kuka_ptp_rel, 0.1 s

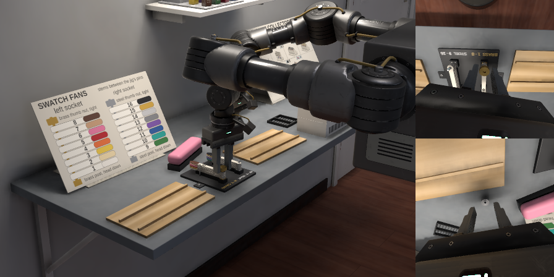R joints 93 11 -117 58 -62 7 143, 694 -186 54, 20 -1 -98, 5 100 0, 40. L joints 94 3 -109 79 -72 7 152, 548 51 56, 0 1 -100, 25 97 1, 29. Torso joints 689. Base. Camera -304 1290 743, 55 -75 -37, -81 -59 0

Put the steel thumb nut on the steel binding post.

R: PTP_REL {A1 -0.99, A2 -0.49, A3 -0.30, A4 -1.41, A5 0.68, A6 0.03, A7 -0.59}
L: PTP_REL {A1 0.66, A2 -0.23, A3 -1.47, A4 0.49, A5 1.43, A6 0.67, A7 -9.25}
L: GRIP(18.1)
SET_torso({t1 1.0})
